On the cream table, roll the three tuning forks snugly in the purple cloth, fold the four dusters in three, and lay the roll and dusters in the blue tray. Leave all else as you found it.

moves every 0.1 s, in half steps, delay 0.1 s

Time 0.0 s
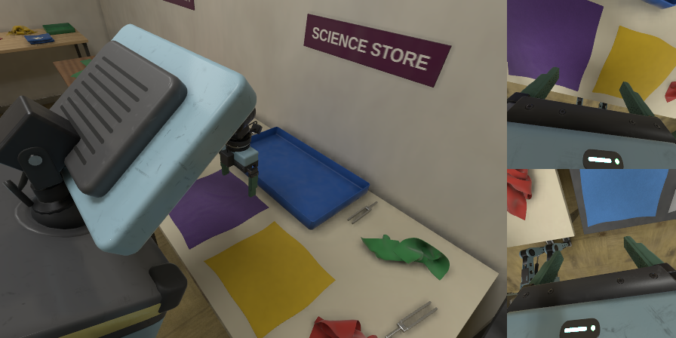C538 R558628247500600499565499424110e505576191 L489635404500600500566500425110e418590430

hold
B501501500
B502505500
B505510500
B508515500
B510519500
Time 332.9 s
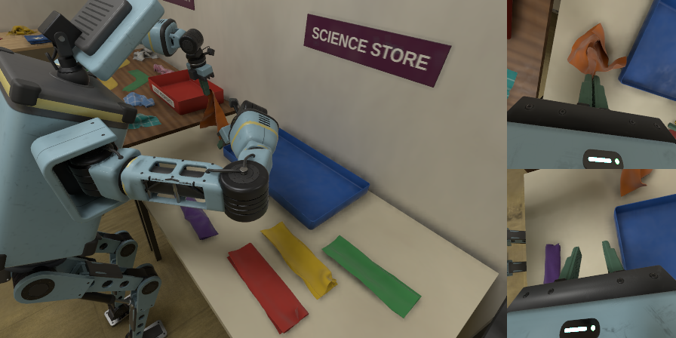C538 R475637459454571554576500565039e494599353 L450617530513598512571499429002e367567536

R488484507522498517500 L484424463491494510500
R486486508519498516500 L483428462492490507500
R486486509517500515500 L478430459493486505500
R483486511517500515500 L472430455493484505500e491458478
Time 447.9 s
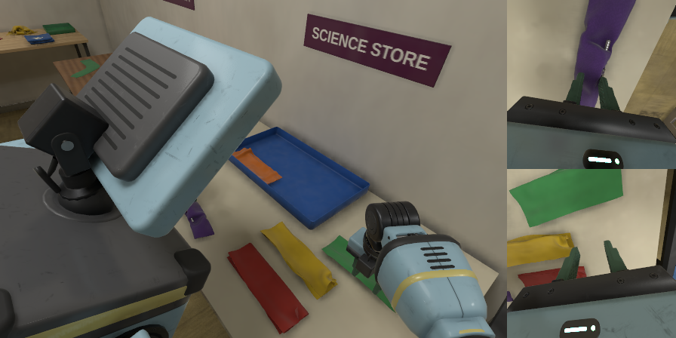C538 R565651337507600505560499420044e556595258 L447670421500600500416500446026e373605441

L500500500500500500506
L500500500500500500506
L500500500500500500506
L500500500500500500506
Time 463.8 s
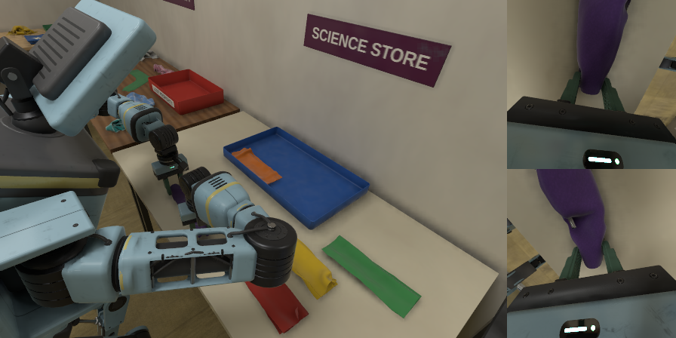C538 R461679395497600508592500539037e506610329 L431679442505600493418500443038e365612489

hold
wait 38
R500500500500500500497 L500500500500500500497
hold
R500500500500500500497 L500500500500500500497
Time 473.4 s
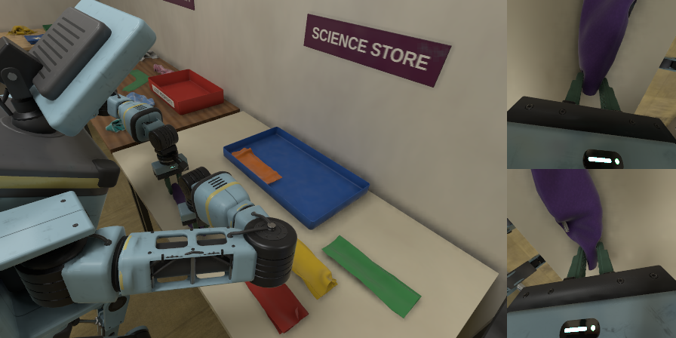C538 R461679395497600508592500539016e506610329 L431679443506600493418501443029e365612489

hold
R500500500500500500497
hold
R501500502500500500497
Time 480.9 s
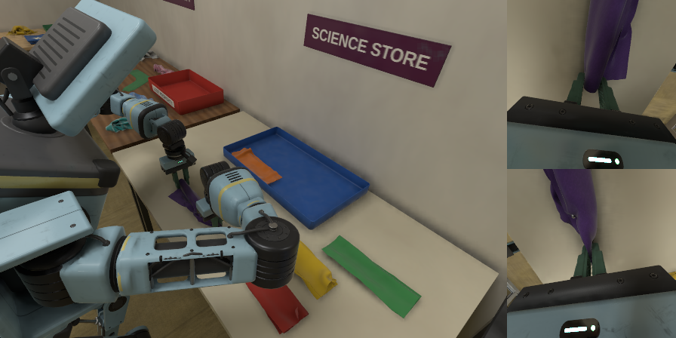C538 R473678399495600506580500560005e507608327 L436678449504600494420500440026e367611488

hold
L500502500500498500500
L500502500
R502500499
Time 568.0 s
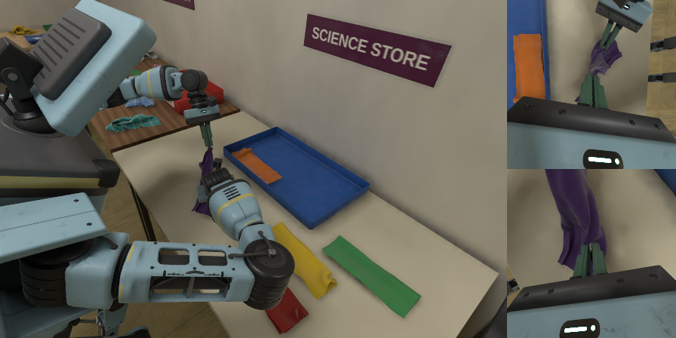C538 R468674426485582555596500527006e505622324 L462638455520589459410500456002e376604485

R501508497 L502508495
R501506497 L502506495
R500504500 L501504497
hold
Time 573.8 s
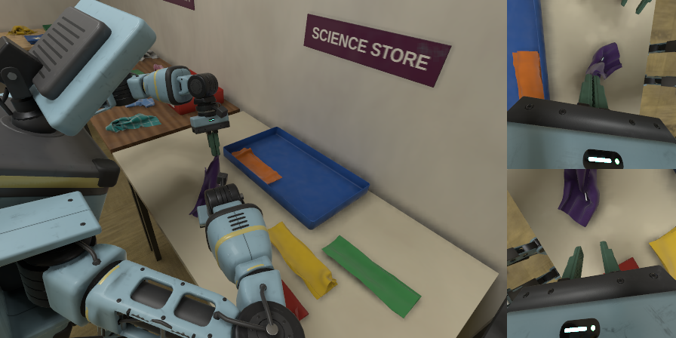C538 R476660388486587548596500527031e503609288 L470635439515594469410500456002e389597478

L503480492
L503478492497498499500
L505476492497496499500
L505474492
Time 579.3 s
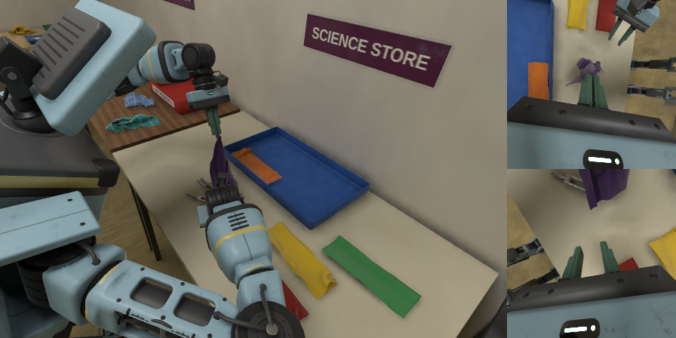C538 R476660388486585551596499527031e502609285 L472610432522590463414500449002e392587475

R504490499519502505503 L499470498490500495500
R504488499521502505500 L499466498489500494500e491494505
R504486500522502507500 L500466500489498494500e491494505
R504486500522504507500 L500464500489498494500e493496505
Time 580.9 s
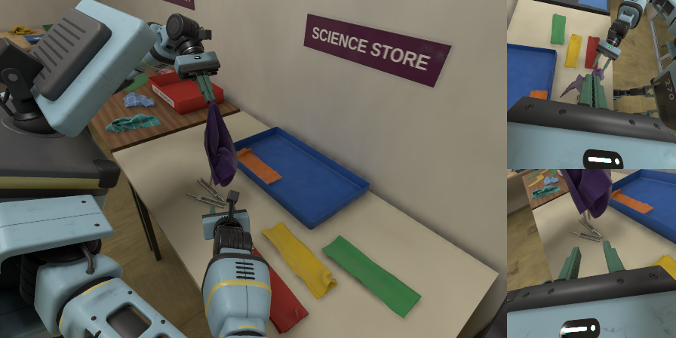C538 R479647391482538590598500520040e492609266 L470583429539565435414500449002e385588480

L500498500497500499500
hold
L500498500
hold
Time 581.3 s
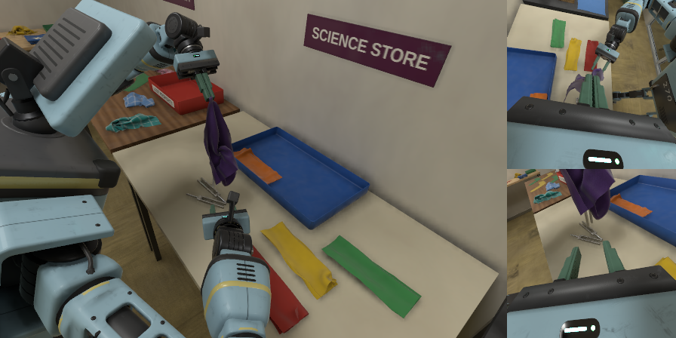C538 R479646391482538591598500520040e492609266 L470583430539564434414500449002e385588480

hold
L500500500
hold
hold
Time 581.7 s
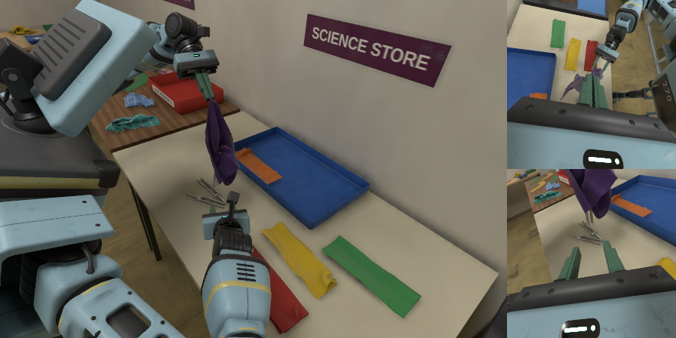C538 R479646391481538591598500520040e492609266 L470583429539564434414500449002e385588480

hold
hold
hold
hold
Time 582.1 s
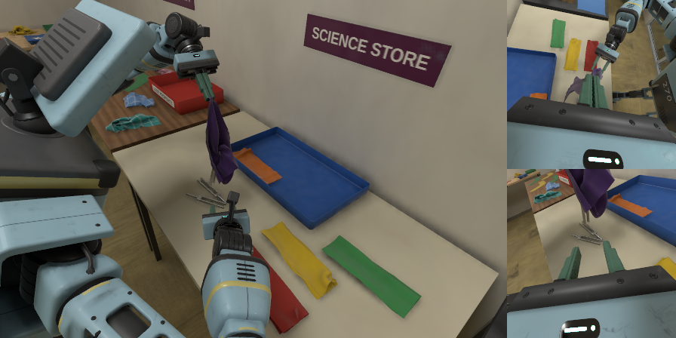C538 R479646391481538591598500520040e492609266 L470583429539564434414500449002e385588480

hold
hold
hold
hold
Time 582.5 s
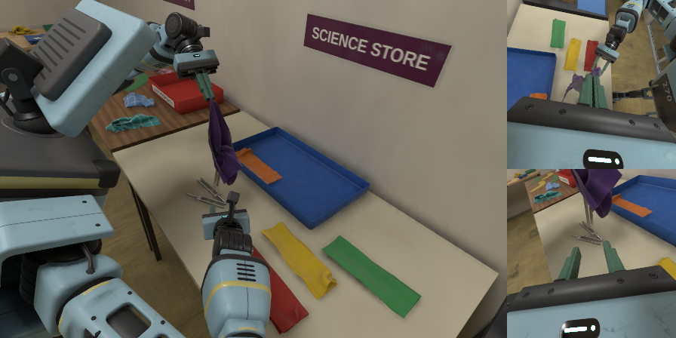C538 R479646391481538591598500520040e492609266 L470583429539564434414500449002e385588480

hold
hold
hold
hold
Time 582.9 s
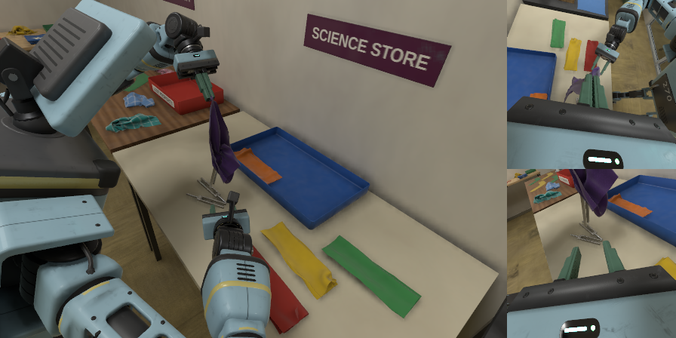C538 R479646391481538591598500520040e492609266 L470583429539564434414500449002e385588480

hold
hold
hold
hold
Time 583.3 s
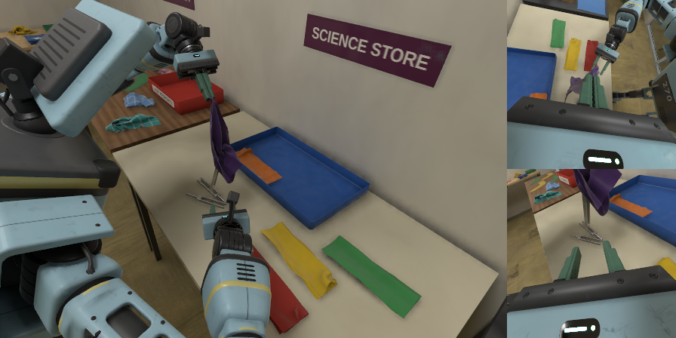C538 R479646391481538591598500520040e492609266 L470583429539564434414500449002e385588480

hold
hold
hold
hold
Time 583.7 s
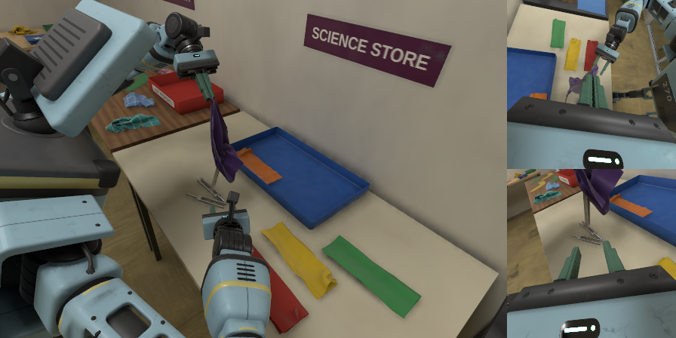C538 R479646391481538591598500520040e492609266 L470583429539564434414500449002e385588480

hold
hold
hold
hold
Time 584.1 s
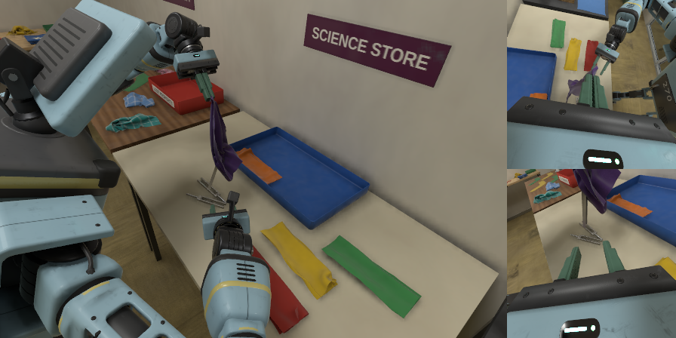C538 R479646391481538591598500520040e492609266 L470583429539564434414500449002e385588480

hold
hold
hold
hold
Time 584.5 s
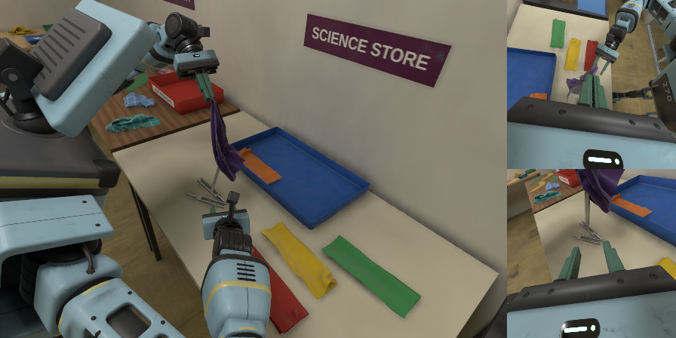C538 R479646391481538591598500520040e492609266 L470583429539564434414500449002e385588480

hold
hold
hold
hold
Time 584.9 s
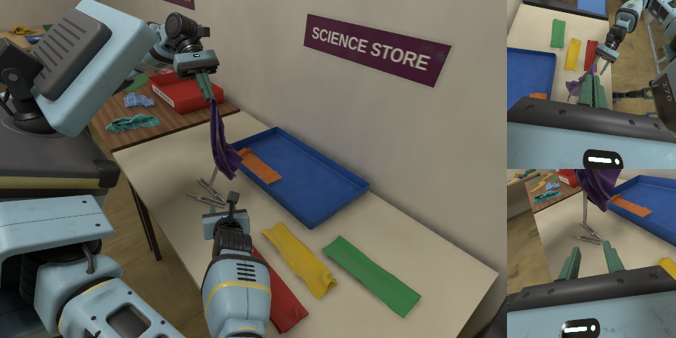C538 R479646391481538591598500520040e492609266 L470583429539564434414500449002e385588480

hold
hold
hold
hold
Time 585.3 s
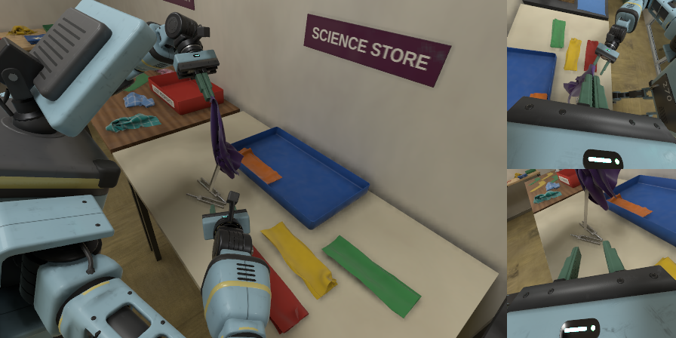C538 R479646391481538591598500520040e492609266 L470583429539564434414500449002e385588480

hold
hold
hold
hold
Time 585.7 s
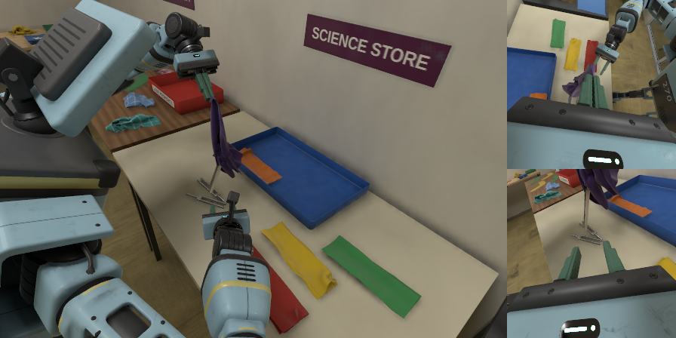C538 R479646391481538591598500520040e492609266 L470583429539564434414500449002e385588480

hold
hold
hold
hold
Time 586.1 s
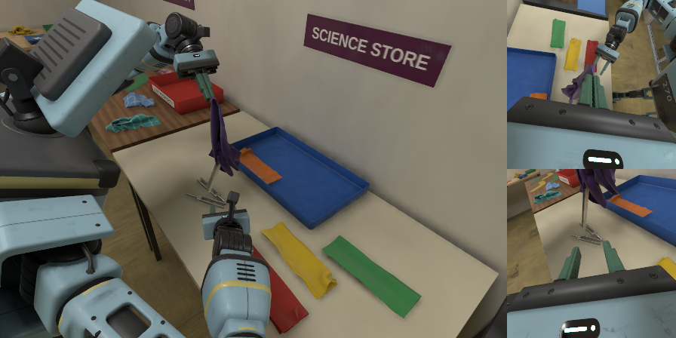C538 R479646391481538591598500520040e492609266 L470583429539564434414500449002e385588480

hold
hold
hold
hold
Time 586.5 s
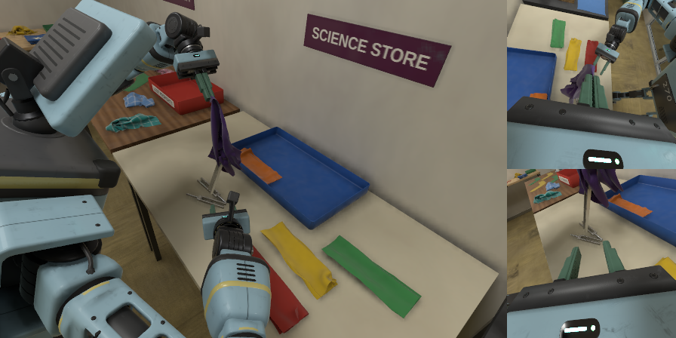C538 R479646391481538591598500520040e492609266 L470583429539564434414500449002e385588480

hold
hold
hold
hold
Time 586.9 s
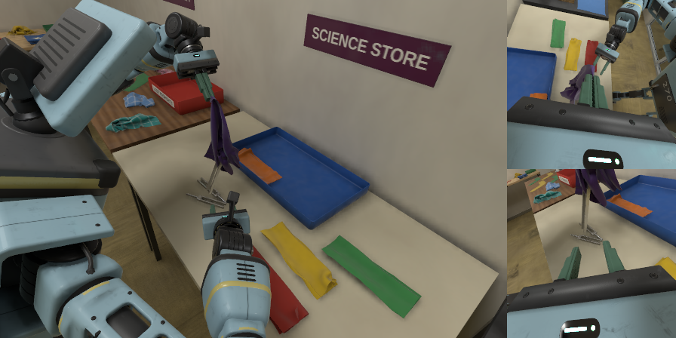C538 R479646391481538591598500520040e492609266 L470583429539564434414500449002e385588480

hold
hold
hold
hold
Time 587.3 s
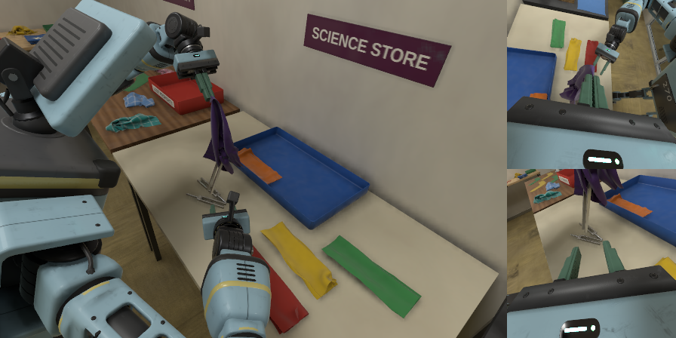C538 R479646391481538591598500520040e492609266 L470583429539564434414500449002e385588480

hold
hold
hold
hold
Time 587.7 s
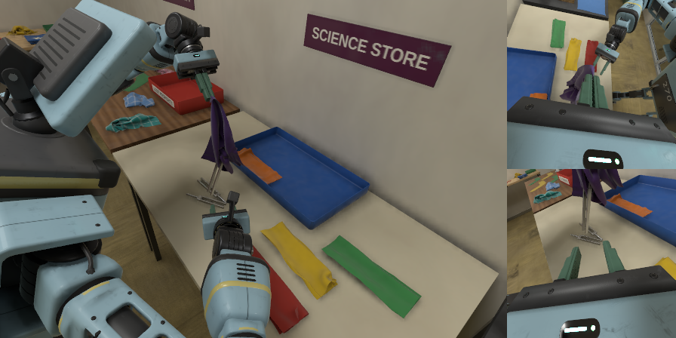C538 R479646391481538591598500520040e492609266 L470583429539564434414500449002e385588480

hold
hold
hold
hold
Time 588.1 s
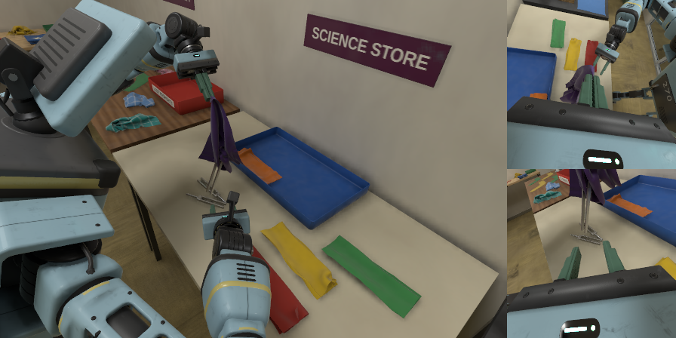C538 R479646391481538591598500520040e492609266 L470583429539564434414500449002e385588480

hold
hold
hold
hold
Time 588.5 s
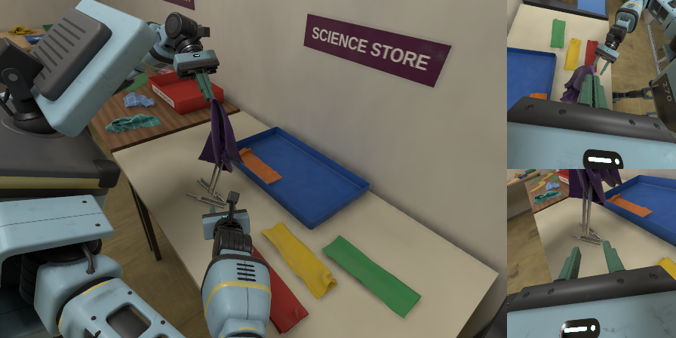C538 R479646391481538591598500520040e492609266 L470583429539564434414500449002e385588480

hold
hold
hold
hold
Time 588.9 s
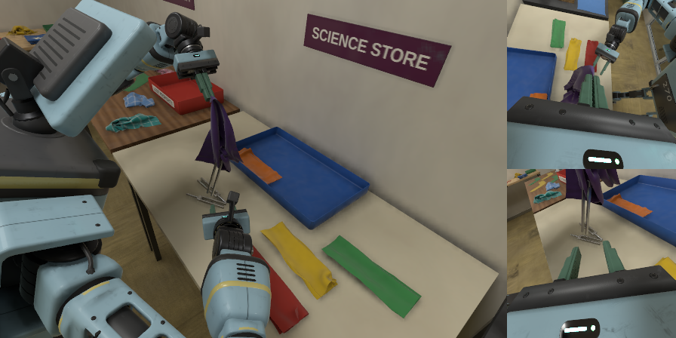C538 R479646391481538591598500520040e492609266 L470583429539564434414500449002e385588480

hold
hold
hold
hold
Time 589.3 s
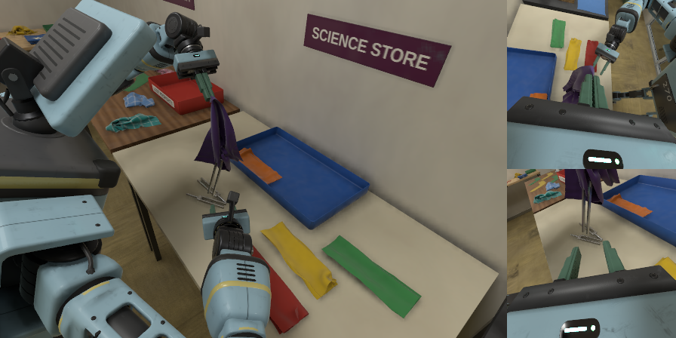C538 R479646391481538591598500520040e492609266 L470583429539564434414500449002e385588480

hold
hold
hold
hold
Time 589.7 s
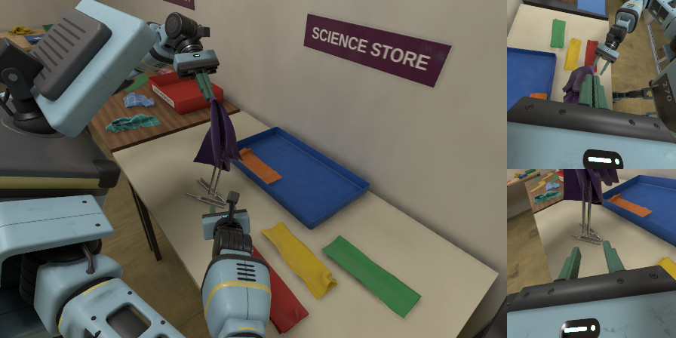C538 R479646391481538591598500520040e492609266 L470583429539564434414500449002e385588480

hold
hold
hold
hold
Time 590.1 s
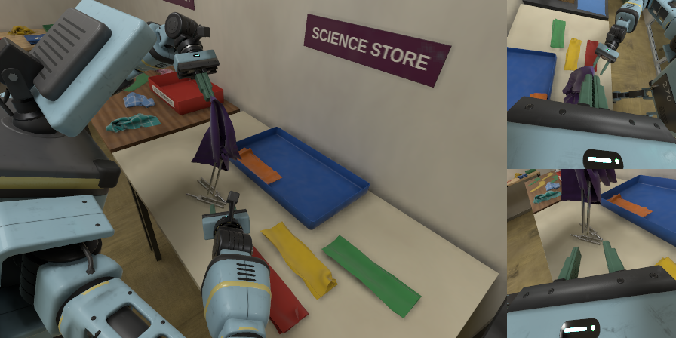C538 R479646391481538591598500520040e492609266 L470583429539564434414500449002e385588480

hold
hold
hold
hold
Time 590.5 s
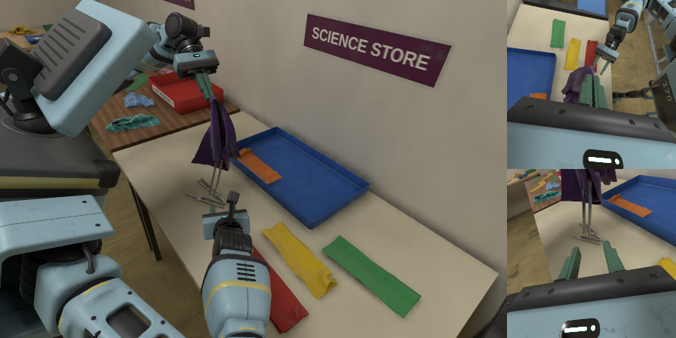C538 R479646391481538591598500520040e492609266 L470583429539564434414500449002e385588480

hold
hold
hold
hold
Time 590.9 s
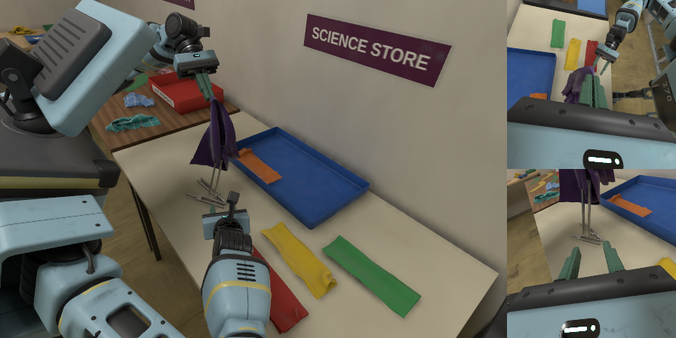C538 R479646391481538591598500520040e492609266 L470583429539564434414500449002e385588480

hold
hold
hold
hold
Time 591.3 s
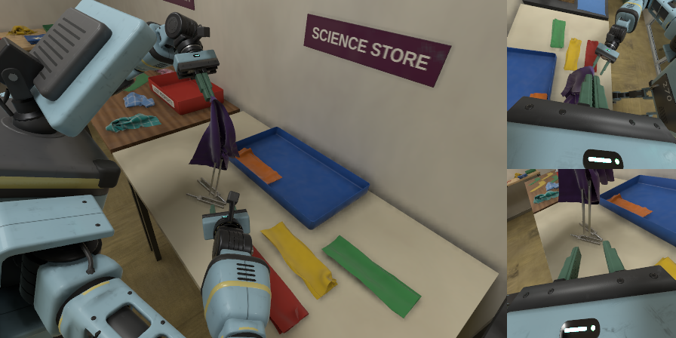C538 R479646391481538591598500520040e492609266 L470583429539564434414500449002e385588480

hold
hold
hold
hold
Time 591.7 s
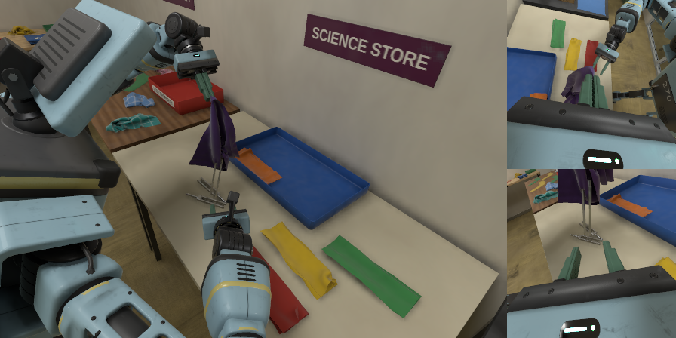C538 R479646391481538591598500520040e492609266 L470583429539564434414500449002e385588480

hold
hold
hold
hold
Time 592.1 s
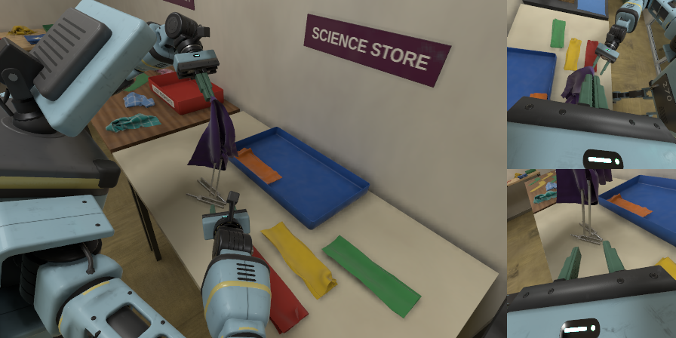C538 R479646391481538591598500520040e492609266 L470583429539564434414500449002e385588480

hold
hold
hold
hold
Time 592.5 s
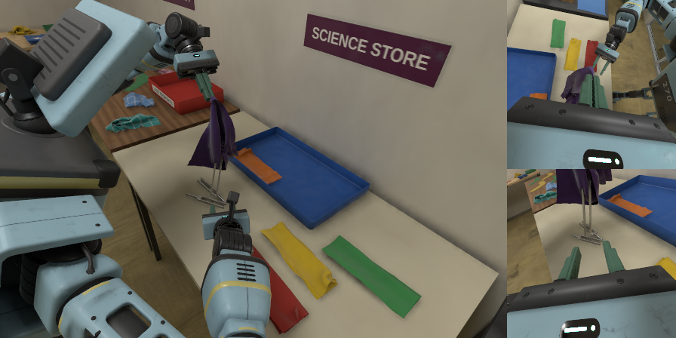C538 R479646391481538591598500520040e492609266 L470583429539564434414500449002e385588480

hold
hold
hold
hold
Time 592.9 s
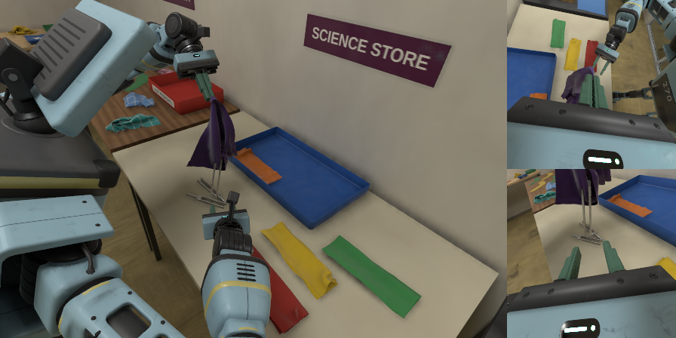C538 R479646391481538591598500520040e492609266 L470583429539564434414500449002e385588480

hold
hold
hold
hold
